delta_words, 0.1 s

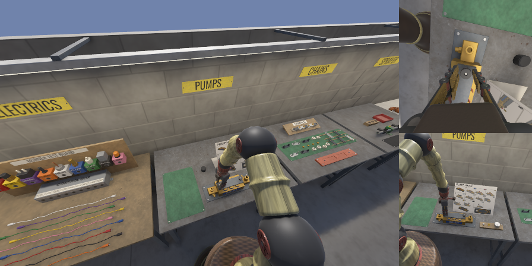R 152 948 450, 0 100 -1, -51 0 86, 37. Base. Camera 1058, 0 69 72, 100 0 0

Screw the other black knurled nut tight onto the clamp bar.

R right 0 ccw 19 close 37 B500500500
